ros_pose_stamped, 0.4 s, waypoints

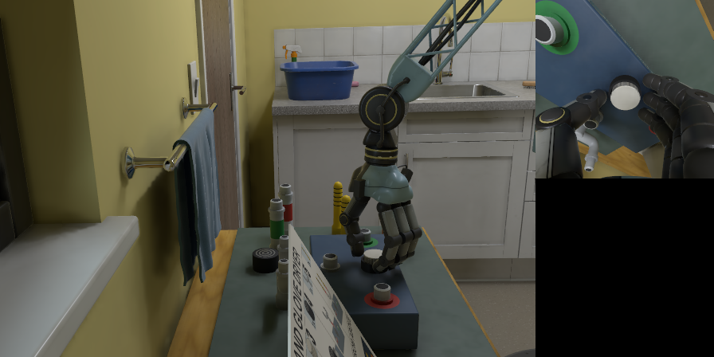R 679 76 118, 6 4 -100, -43 90 1, 55, tips 0 -40 176, 30 34 178, 0 39 178, -30 34 178. Camera 1135 987 577, -25 -92 -29, -96 27 -3
pose: {position: {x: 0.6791, y: 0.0761, z: 0.1178}, orientation: {x: -0.219, y: 0.975, z: 0.011, w: 0.034}}
gripper: {position: 0.0554}
thumb: {thumb_x: 0.0000, thumb_y: -0.0398, thumb_z: 0.1759}
index: {index_x: 0.0303, index_y: 0.0343, index_z: 0.1779}
middle: {middle_x: 0.0000, middle_y: 0.0389, middle_z: 0.1784}
ring: {ring_x: -0.0303, ring_y: 0.0340, ring_z: 0.1780}

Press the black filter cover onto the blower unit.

pose: {position: {x: 0.6822, y: 0.0706, z: 0.1352}, orientation: {x: -0.228, y: 0.973, z: 0.011, w: 0.034}}
gripper: {position: 0.0654}
thumb: {thumb_x: 0.0000, thumb_y: -0.0463, thumb_z: 0.1757}
index: {index_x: 0.0303, index_y: 0.0433, index_z: 0.1779}
middle: {middle_x: 0.0000, middle_y: 0.0450, middle_z: 0.1779}
ring: {ring_x: -0.0303, ring_y: 0.0433, ring_z: 0.1780}
